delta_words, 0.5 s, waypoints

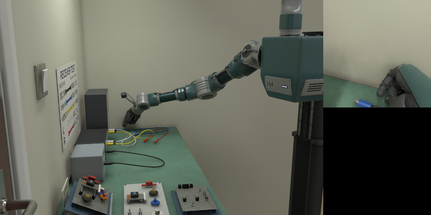R -218 465 1699, -53 85 -2, -6 -1 100, 7, tips 17 31 107, 18 63 108, 6 44 74, -10 40 66, -21 39 60. Base. Camera 495, 0 21 98, 100 1 0

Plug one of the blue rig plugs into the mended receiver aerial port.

R left 10 down 36 away 2 ccw 1 open 4t500497500i499503500m500500500r500500500l500500500 B500500500
